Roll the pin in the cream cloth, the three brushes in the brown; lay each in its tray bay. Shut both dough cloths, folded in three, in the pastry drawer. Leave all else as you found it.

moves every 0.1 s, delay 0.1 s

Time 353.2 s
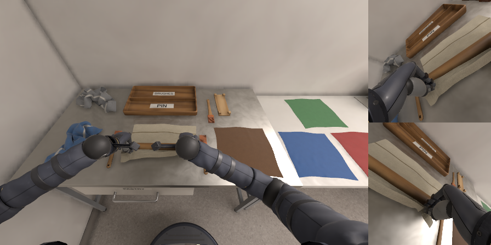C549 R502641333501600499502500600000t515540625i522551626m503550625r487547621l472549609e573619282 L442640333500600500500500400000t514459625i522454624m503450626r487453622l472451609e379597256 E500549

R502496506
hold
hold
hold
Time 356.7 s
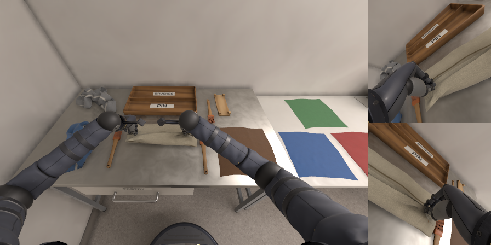C549 R503640359501600499500501600000t515540625i522552626m503550625r487547621l472549609e569612292 L442640359500600500501500400000t514459625i522454624m503450626r487453622l472451609e390601272 E500549

R500505511 L499506511
R500506510 L499507510
R500506510 L499509510
R500505508 L499509508
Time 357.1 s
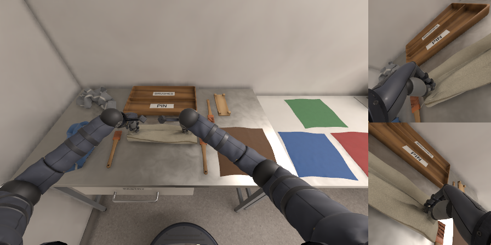C549 R503642364501600499500501600000t515540625i522552626m503550625r487547621l472549609e568611294 L442642364500600500501500400000t514459625i522454624m503450627r487453622l472451609e393602275 E500549

R500503506 L500506505
R501502503 L500503502
hold
L500500500
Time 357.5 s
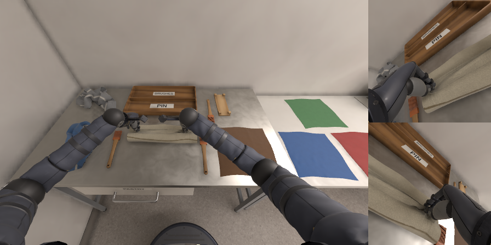C549 R503643366501600499500501600000t515540625i522552626m503549624r487547621l472549609e567610294 L442644366500600500501500400000t514459625i522454624m503450627r487453622l472451609e394603276 E500549

hold
R500500500
Lt504469485i497513494r500499500
R500500501t502520491i498489495m501499498r500505501l499505501 L500500501t503479490i498506497m502505496r500495500l499495501
R500500502t501501497i499504499m501510500r500510501l499512501 L500500502t501500498i499492501m501492499r500488500l499486501
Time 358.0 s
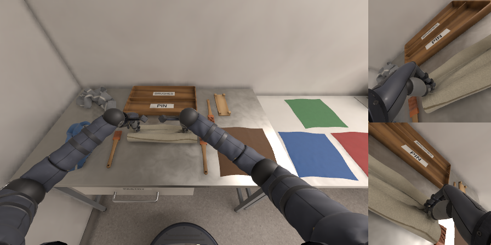C549 R503644366501600499500501600000t515540625i522552626m503549624r487547621l472549609e567610294 L442644366500600500501500400000t514459625i522454624m503450627r487453622l472451609e394603276 E500549

R500499503t500487500i499513500m501513500r499522502l500518500 L500500503t500515500i500483502m501485499r499481500l500481500
R500500504t500484501i499514500m501513501r500515500 L500499504t501516500i501480501r500485500
R500500504t499485501i499513499m500510501r500509499l501506499 L500499504t501515500i500483499m500489500r500490500l501493499
R500500503t500494500i499505499r501502499l501505499 L500500503t501506500i499492499m500495500l501497499e499497503
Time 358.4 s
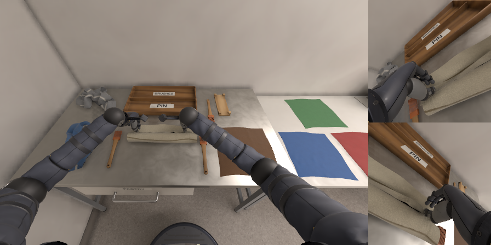C549 R503644367501600500500500600015t515532624i521563626m504562624r487566623l472565610e567610295 L442644367500600500501500400015t515469624i522441626m504437625r487436622l471433610e395603277 E500549

R500500503t500499500e502497503 L500500503i499498500
R500500503l500503500 L500500503
Lt500499500
hold
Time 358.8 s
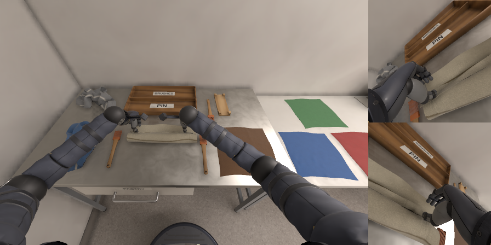C549 R503643369501600500500500600027t515526624i521568625m504567625r488567622l473570609e567609296 L442644369500600500501500400027t515475624i521433626m504433625r487432622l472431609e395602278 E500549

hold
hold
hold
R500493501 L500493501
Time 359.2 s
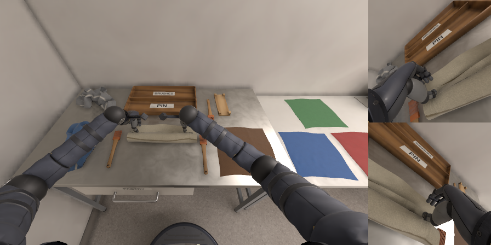C549 R503643369501600500500500600026t515526624i521568625m504567625r488567622l472570609e567609296 L442644369500600500501500400026t515474624i521433626m504433625r487432622l472430609e395602278 E500549

R500486502 L500486502
R500482502501500500500 L500482502501500500500
R501482500502500500500 L500482500502500500500
R500486496507500500500 L500487496506500500500
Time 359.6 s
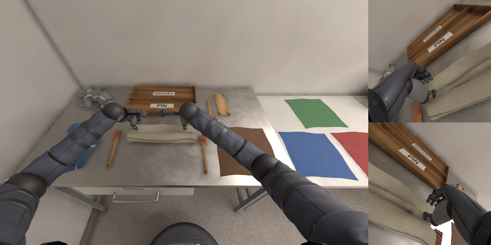C549 R503638369501600500500500600026t515526624i521568625m504567625r488567622l472570609e567607297 L442639369500600500501500400026t515474624i521433626m504432625r487432622l472430609e395600279 E500549

R500493492511500500500 L501493492511500500500
R499497486513500500500 L502496486514500500500
R499497481514500500500 L502496481514500500500
R497498476514500500500 L503498475514500500500
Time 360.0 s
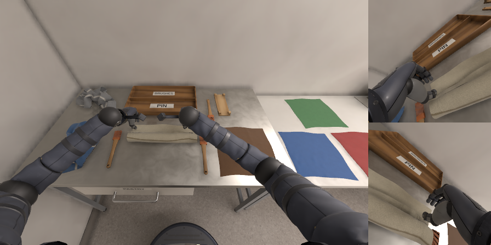C549 R503634367501599515500485599026t515526624i521568625m504567625r488567622l472570609e570610294 L442634367500599515501515401026t515474624i521433626m504432625r487432622l472430609e391601273 E500549

R497499472514500500500e512512482 L504499471514500500500
R497499467514500500500e512512481 L504500467514500500500
R497499465513500500500 L505500464513500500500
R497500469510500500500 L504500468510500500500
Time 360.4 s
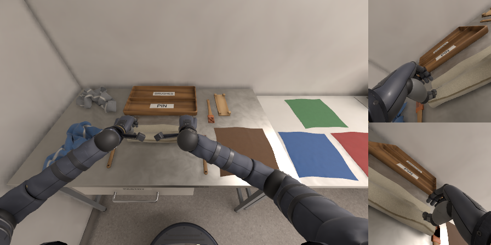C549 R502633355500593536500464593026t515526624i521568625m504567625r488567622l472570609e576616286 L443634355500593536501536407026t515474624i521433626m504432625r487432622l472430609e386604258 E500549

R498501477507500500500 L503500477508500500500
R498501488504500500500 L502501488
hold
hold
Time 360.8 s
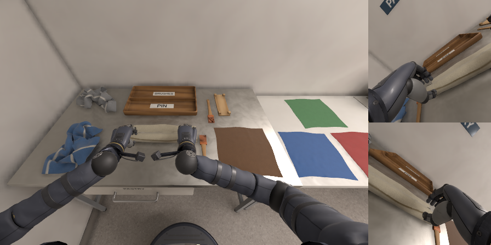C549 R501633345500588547500453588026t515526624i521568625m504567625r488567622l472570609e577620280 L445633345500588547501547412026t515474624i521433626m504432625r487432622l472430609e384606247 E500549

hold
Li500499500
Lt515495500i501487501m500495502r500499500
Lt539476492i502464497m500474504r499488502l499495500
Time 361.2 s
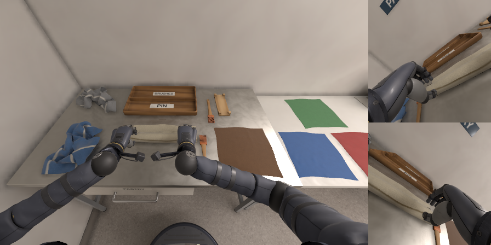C549 R501633345500588547500453588026t515526624i521568625m504567625r488567622l472570609e577620279 L445633345500588547501547412026t515474624i521433626m504432625r487432622l472430609e384606247 E500549

Lt549457477i505439483m500442496r497459499l495482498
Lt535443462i505442474m500430482r497443490l490464490
Lt503442455i504462476m501443473r496439474l490459482
Lt492463470l494470483
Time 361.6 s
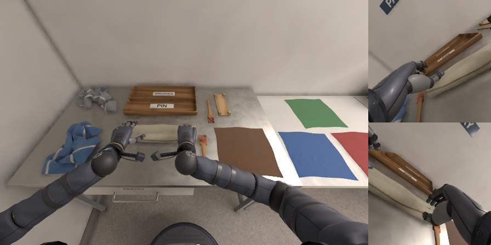C549 R501633345500588547500453588026t515526624i521568625m504567625r488567622l472570609e577620279 L445634345500588547501547412044t568434604i525374613m504377624r485393622l467411607e384606247 E500549

Lt486482486i500494494r499483485
Lt492495499i500498497m500497496r500495494l499492492
Lt495498500i500498497r500499498
Rt515505500i501512502m500505502r500501500 Li500498497
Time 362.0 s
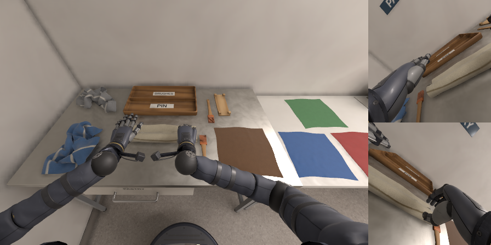C549 R501633345500588547500453588026t515526624i521568625m504567625r488567622l472570609e577620280 L445633345500588547501547412030t558397574i527357598m505347603r482356598l461381589e384606247 E500549

Rt539523492i503539497m500524505r499515502l499504500 Li500498497
Rt549542477i504556486m500558497r497536500l494518498
Rt536556462i505559472m501570482r496562486l490536490
Rt503558455i503533480m501558472r496556478l490543480
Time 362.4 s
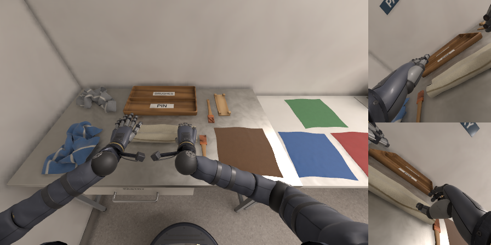C549 R501633345500588547500453588038t553546618i523604623m504595630r487584624l471576609e577620280 L445633345500588547501547412028t555396574i526359600m505347602r482355598l460378586e384606247 E500549

Rt491539469i502515488l494533479
Rt491517485i501507493r499513490
Rt494505498m500503496r500507493l499507493
R501501499t495502501r500505494 L500501500
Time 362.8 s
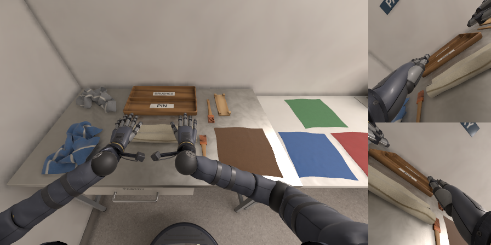C549 R501633345500588547500453588029t560602574i526640601m504652603r483639603l461620588e577620280 L445633345500588547501547412028t555396574i526359600m505347602r482355597l460378586e384606247 E500549

R500505499r500504496 L500505499
R500511498501500500500 L500511499501500500500e501501497
R500518496t501500500 L501518498502500500500
R500523495502499500500 L501523498
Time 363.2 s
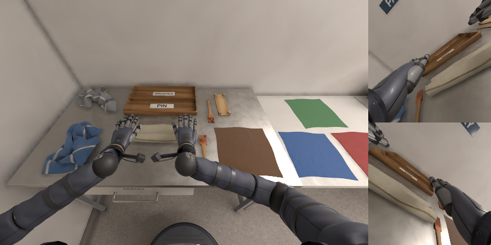C549 R501636345500588547500453588029t556604575i527643597m504653602r482645597l460623585e577620278 L445636345500588547501547412028t555396574i526359600m505347602r482355597l460378586e384606246 E500549

R500524495e503504493 L501526498501500500500
R500525495502500500500t499500500e501504494 L500525498502500500500
R499525496t498501500e500504492 L501525498502500500500
R499524495501500500500e499504492 L500524498502500500500
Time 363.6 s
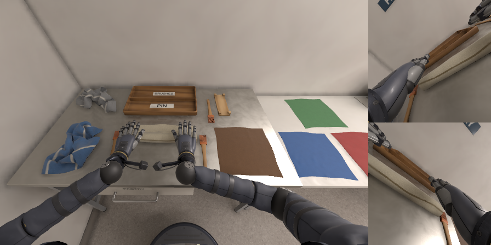C549 R500646343500587550500450587030t558603574i527643597m504653602r482645598l460623585e579622275 L445646344500587549501549413028t555396574i526359600m505347602r482355597l460378586e387610242 E500549

R499519495501500500500t500501500 L500520498
R500513497501500500500t500500499 L500514499501500500500
R500507499501500500500t501500500 L501507500
Rt499500500
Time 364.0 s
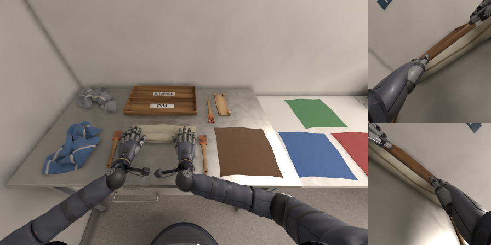C549 R500654341500586551500449586030t557603574i527643597m504653602r482645598l460623585e578624272 L445655344500586551501551414028t555396574i526359600m505347602r482355597l460378586e391614239 E500549

hold
hold
Rt498501500
R500501500 L500501500
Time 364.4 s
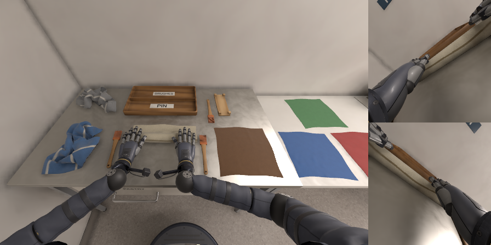C549 R500655341500586551500449586030t557603574i527643597m504653602r482645598l460623585e578624271 L445656344500586551501551414028t555396574i526359600m505347602r482355597l460378586e391614239 E500549

R500502500 L500502500
R500502500 L500502500
R500502500 L500502500
R500503500 L500503500
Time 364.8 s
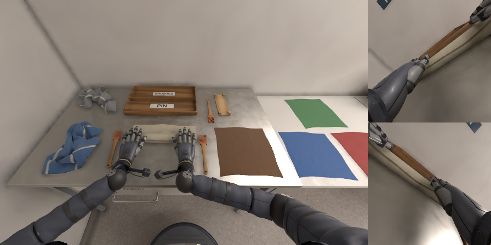C549 R500656341500586551500449586029t555604574i527643597m504653602r482645598l460623585e578624271 L445657344500586551501551414028t555396574i526359600m505347602r482355597l460378586e392614238 E500549

L500503500
R500502500 L500502500
R500502500 L500502500
R500503500 L500503500
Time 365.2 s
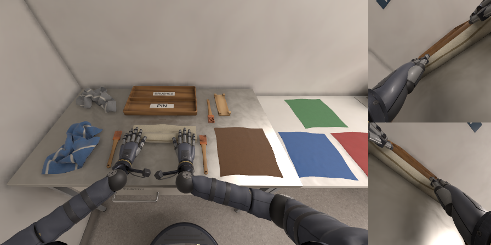C549 R500657341500586551500449586029t555604574i527643597m504653602r482645598l460623585e578624271 L445658344500586551501551414028t555396574i526359600m505347602r482355597l460378586e392615238 E500549

R500503500 L500503500
R500502500 L500502500
R500502500 L500503500i501497496
R500503500 Li501497495
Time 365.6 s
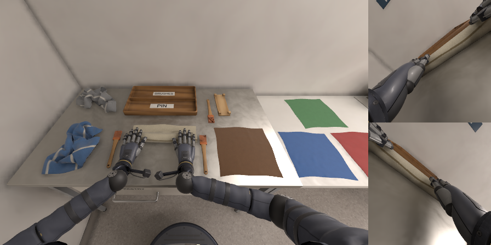C549 R500658341500586551500449586029t555604574i527643597m504653602r482645598l460623585e578625271 L445659344500586552501552414028t555396574i526358599m505347602r482355597l460378586e393615238 E500549

Li501497495
Li501498496
Li501498495
Li501498495
Li501497494
R501501501 Li501496492
R501502501 L500501500i501496491
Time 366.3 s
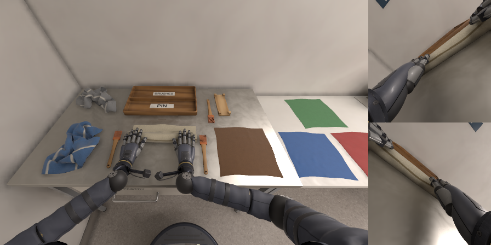C549 R500659341500586551500449586029t555604574i527643597m504653602r482645598l460623585e578625271 L445659344500586551501551414030t555396574i527355596m505347602r482355597l460378586e393615238 E500549

R500502500 L500501500i500499498
R500503499 L500502500i500502503
R500503500 L500502500i499503505
R500502500 L500502500i499504505
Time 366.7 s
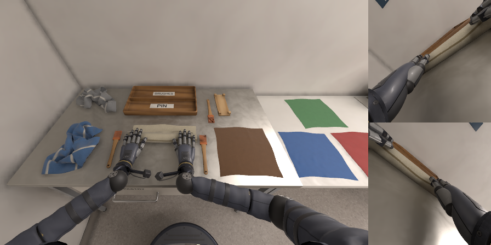C549 R500660341500586551500449586030t555604574i527644596m504653602r482645597l460623585e578625270 L445660344500586551501551414031t555396574i527353593m505347602r482355597l460378586e393616238 E500549

R500502501 L500502501
R500502503 L500503504
R500501507r500498501 L500503507
R500501510 L500503510
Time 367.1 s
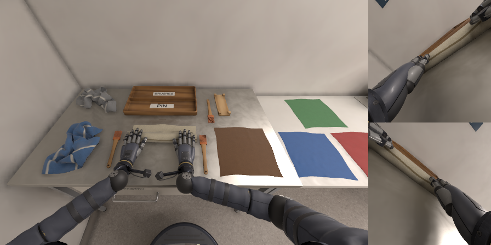C549 R500660343500586552500448586030t555604574i527644596m504653602r482646596l460623585e577625271 L445661345500586552501552414029t555396574i527356596m505347602r482355597l460378586e394616238 E500549

R500502512i500498502 L500502511
R500502512 L500502511i500502502
R500501511r500501500 L500502511
R500501512i500498502 L500503512t500501502i500501502
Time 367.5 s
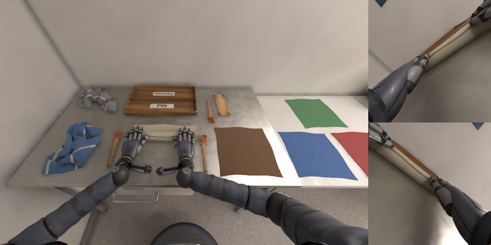C549 R500661347500586552500448586029t555604574i527644596m504653602r483644598l460623585e576624273 L445661350500585552501552415028t555395572i527357597m505347602r482355597l460378586e395617241 E500549

R500501512 L500503513i500500501
R500501513 L500503512t501502503i500500501
R500502512 L499503512i500501501
R500502512 L499503512t501502503i500501501
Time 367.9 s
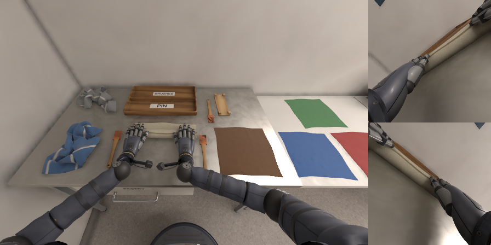C549 R500661353500586552500448586028t555604574i527643597m504653602r482645597l460623585e575623275 L445661355501585552501552415029t555395573i527355596m505347602r482355597l460378586e397618245 E500549

R500502512t500499502 L499504512t501502504i500504504
R500502513 L499505511i500504504
R500502513i500501500 L499505512i500500499
R499502512 L499505513t501503503i500499497
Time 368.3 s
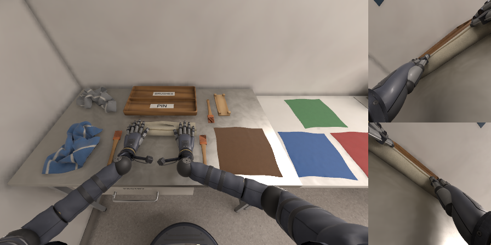C548 R500661358500585552500448585028t556604573i527642598m504653602r482645597l460623585e573623277 L445660360501585553501553415028t556396574i527359600m505347602r482355597l460378586e398618249 E500549

R500503513 L499505512t501502503i500497495
R500504513t501498503i500499500 L499505512i500497495
R501504513 L499505512i500497494
R501504512i500500499 L499504513t500503504i500500499
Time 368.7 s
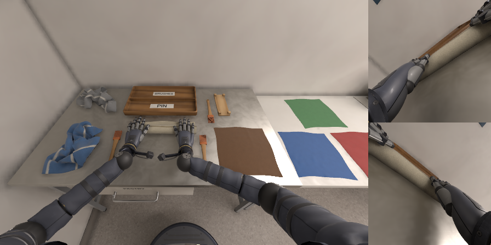C548 R500660363499585553500447585028t555605573i527643598m504653602r482645597l460623585e572622280 L445659365501585553501553415028t556396573i527359600m505347602r482355597l460378586e399618253 E500549

R501505512t502497504i500499499 L499504513t501503504i500499498
R501505513i500500499 L499505513t500503504
R501504513i500500498 L500505512i500499499
R501504513t503496504i501504494 L500506512
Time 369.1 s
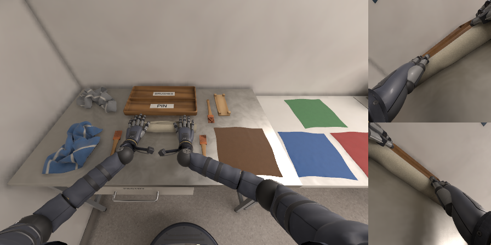C548 R500659368499585553500447585027t556605573i526640602m504653602r482645597l460623585e570620282 L445659370501585553501553415029t555396574i527357597m505347602r482355597l460378586e401618257 E500549

R500504511i500504495 L499506512
R500505509t501497504 L499506509t502502503
R500505506 L499506506t502502503
Ri500499500 L499507503
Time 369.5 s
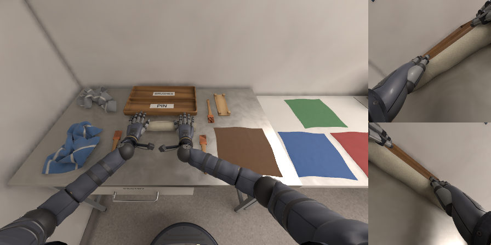C548 R500659372499585552501448585028t556604574i526641600m504653602r482645597l460623585e569619284 L445658374501585552501552415030t556397575i527357597m505347602r482355597l460378586e402618260 E500549

Ri501503496 Lt501502502
Lt502502502
Lt501502502
hold
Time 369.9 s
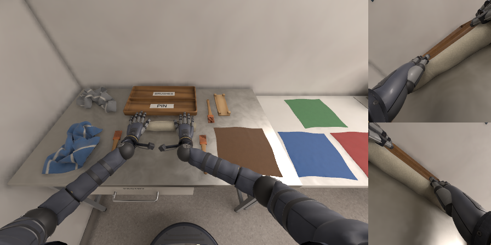C548 R500658372499585552501448585028t556604575i527641601m504653602r482645597l460623585e569619284 L445658374501585552501552415030t556396574i527357597m505347602r482355597l460378586e402618261 E500549

hold
Ri500499500 Lt501502503
Ri500503496
R501506501i500503496
R501505503 L499506503
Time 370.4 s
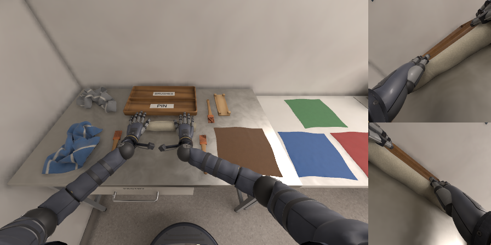C548 R500658372499585552501448585028t556604575i526639602m504653602r482645597l460623585e569619284 L445658374501585552501552415030t556396575i527357597m505347602r482355597l460378586e402618261 E500549

R501505505 L499506505
R500505508 L499506508t500501502
R500505511t500499502 L499506511
R500504512 L499506512
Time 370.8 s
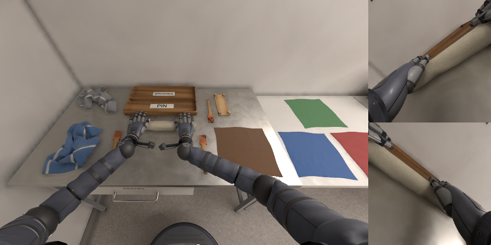C548 R500658374499585552500448585028t556603575i526640601m504653602r482645597l460623585e568619285 L445658376501585552501552415030t556397575i527357597m505347602r482355597l460378586e403618262 E500549

R501504512 L499505512t501502502
R501504512 L499504513
R501504512t500499501 L499505512t500501502
R501503513 L500504512t500501501
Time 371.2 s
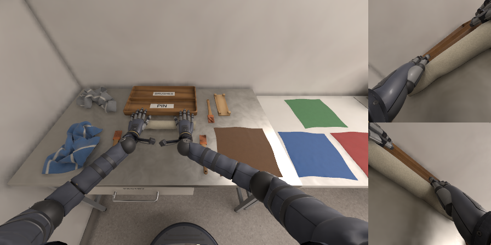C549 R500658379499586552500448586028t556603575i526640601m504653602r482645597l460623585e566617287 L445658381501586552501552414030t556397575i527357597m505347602r482355597l460378586e405617266 E500549

R501503513 L500504512
R500503512t501499501 L499504512
R499503511t500500501 L500504512t501500500
R499503511 L500503512t500499500
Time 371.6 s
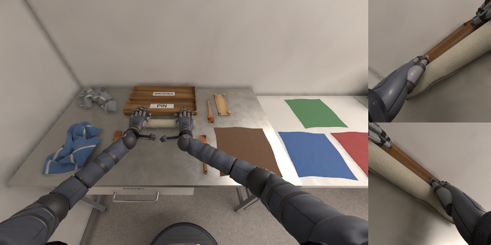C549 R500658384500586552500448586029t555603575i526640601m504653602r482645597l460623585e564615289 L445658386501586552501552414030t555397576i527357597m505347602r482355597l460378586e407617270 E500549

R501503513 L500504512t500499499
R502503513t500500499 L498504513
R501504513t501500499 L498505513t500500499
R500504513t501500499 L499505512t501500499
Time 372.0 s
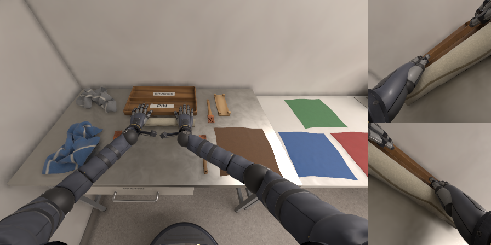C549 R500657389500586551500449586029t555603576i526640601m504653602r482645597l460623585e561614292 L445657391500586551501551414030t556396575i527357597m505347602r482355597l460378586e409616274 E500549

R500503512 L499504512t501500500
R500503512 L499504512
R500503512 L499504512
R500503510 L499503510t501500500
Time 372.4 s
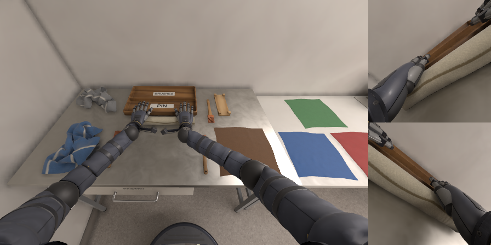C549 R500657394500586551500449586028t556604575i526640601m504653602r482645597l460623585e558611294 L445657396500586551501551414030t557396574i527357597m505347602r482355597l460378586e411614278 E500549

R500502507 L499503507t500501500
R500502504t500500499 L499503504
Lt497499501
Rt500501499 Lt492497501
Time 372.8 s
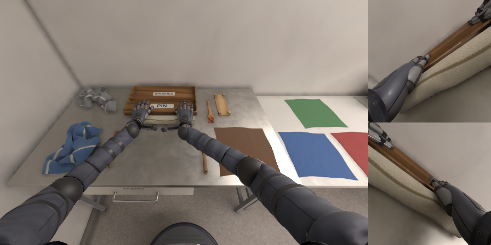C549 R500657397500586551500449586028t556604574i526640601m504653602r482645597l460623585e556610295 L445657399500586551501551414031t559398574i527357597m505347602r482355597l460378586e413614281 E500549

Lt497499500
Lt498499500
Rt499500501 Lt503501499
Rt500499501
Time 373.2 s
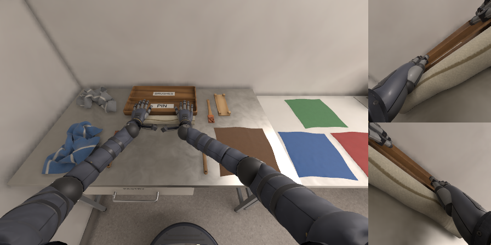C549 R500657397500586551500449586028t556604573i526641601m504653602r482645597l460623585e556610295 L445657399500586551501551414029t553395575i527357597m505347602r482355597l460378586e413614281 E500549

Rt501499501 Lt503501500
Rt501499500
Rt500500501
Rt499500500
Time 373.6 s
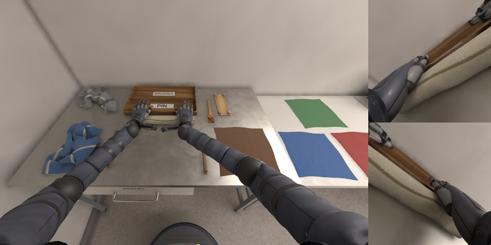C549 R500657397500586551500449586028t557604574i526641601m504653602r482645597l460623585e556610295 L445657399500586551501551414030t557396574i527357597m505347602r482355597l460378586e413614281 E500549

hold
R500500500i500499500 L499500500t499500500
R500491500t499501500i500503496 L500492500
R500481500t501500500 L500482500500501501500t499500500
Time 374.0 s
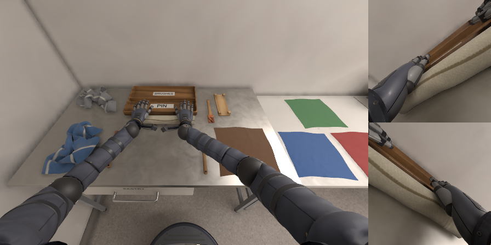C549 R500657396500586551500449586027t555604574i526639602m504653602r482645597l460623585e556610295 L445657398500586551501551414030t556396574i527357597m505347602r482355597l460378586e413613280 E500549

R501473499499502500500 L498472499499503501500
R504470495497505500500 L496469494497505501500
R509471488495507500500e511497503 L492472484495508501500
R515475482493509501500i500499500e515499500 L487475474493510501500
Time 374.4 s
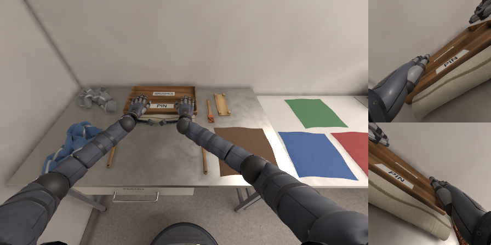C549 R501645395502588548504452587028t556604574i526641601m504653602r482645597l460623585e559609296 L444645396501588548495548413030t556396574i527357597m505347602r482355597l460378586e405608281 E500549

R520479477493510501500i501503496e516502496 L482478466492510500500
R522482474493510501500 L481481462492510500500
R522485476492510501500 L482485463493510501500
R520488480493511501500 L484488467493511501500
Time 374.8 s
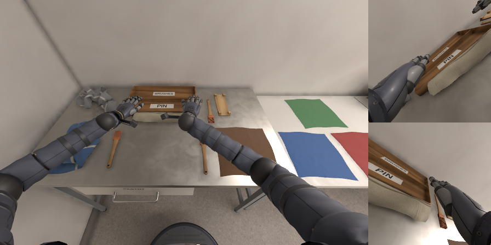C549 R510636384507592538518461590028t556604574i527640601m504653602r482645597l460623585e566610295 L437637381507592538481539410030t556396574i527357597m505347602r482355597l460378586e387594275 E500549

R518492484494513502500i500499500 L486491472494513502500
R517493487495514503500i500503496 L488493475495514503500
R515494488495514503500 L489493475495515503500
R514494488496514503500 L489493476495515504500
